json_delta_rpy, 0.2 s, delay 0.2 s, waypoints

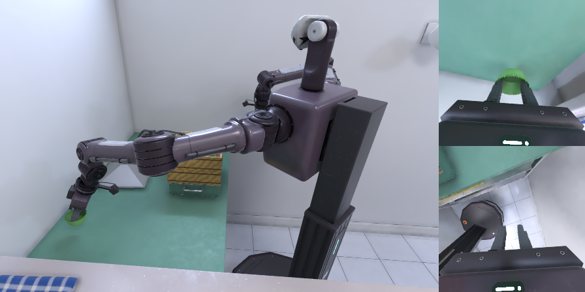R 413 -224 170, 1 0 -100, 49 -87 0, 24. L 477 678 84, 23 37 -90, -85 53 0, 37. Base. Camera -313 749 715, 64 -61 -47, -67 -74 3

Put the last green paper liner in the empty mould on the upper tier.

{"right": {"position": {"x": 0.1, "y": 0.5, "z": 0.1}}, "left": {"position": {"x": 18.3, "y": -91.0, "z": 44.1}, "rotation": {"roll": -0.2, "pitch": 0.1, "yaw": 2.5}, "grip": 0.35}, "base": {"forward": 0.1, "left": -0.2, "turn_left": 0.0}}
